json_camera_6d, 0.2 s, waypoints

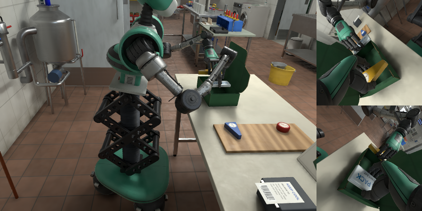R 330 -129 1259, 10 86 50, -10 -49 87, 53, tips 14 11 124, 21 79 126, 4 79 125, -12 79 122, -27 75 109. L 320 -216 1423, 9 85 52, -12 -51 85, 37, tips 15 -20 124, 21 -72 125, 4 -74 125, -13 -75 122, -27 -70 109. Base. Camera 1402, 3 -87 -49
{"right": {"position": [0.330, -0.129, 1.259], "rotation": [-0.990, 0.136, -0.038, -0.101, -0.490, 0.866], "gripper": 0.053, "thumb": [0.014, 0.011, 0.124], "index": [0.021, 0.079, 0.126], "middle": [0.004, 0.079, 0.125], "ring": [-0.012, 0.079, 0.122], "little": [-0.027, 0.075, 0.109]}, "left": {"position": [0.320, -0.216, 1.423], "rotation": [-0.988, 0.144, -0.058, -0.124, -0.508, 0.852], "gripper": 0.037, "thumb": [0.015, -0.020, 0.124], "index": [0.021, -0.072, 0.125], "middle": [0.004, -0.074, 0.125], "ring": [-0.013, -0.075, 0.122], "little": [-0.027, -0.070, 0.109]}, "base": [0.000, 0.000, 0.000]}

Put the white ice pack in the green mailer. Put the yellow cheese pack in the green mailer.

{"right": {"position": [0.332, -0.139, 1.276], "rotation": [-0.989, 0.145, -0.042, -0.109, -0.494, 0.863], "gripper": 0.039, "thumb": [0.014, 0.025, 0.123], "index": [0.021, 0.072, 0.125], "middle": [0.004, 0.074, 0.125], "ring": [-0.012, 0.076, 0.122], "little": [-0.027, 0.075, 0.109]}, "left": {"position": [0.325, -0.207, 1.405], "rotation": [-0.987, 0.148, -0.057, -0.125, -0.502, 0.856], "gripper": 0.022, "thumb": [0.014, -0.033, 0.122], "index": [0.021, -0.066, 0.124], "middle": [0.004, -0.070, 0.124], "ring": [-0.012, -0.071, 0.121], "little": [-0.027, -0.070, 0.109]}, "base": [0.000, 0.000, 0.000]}
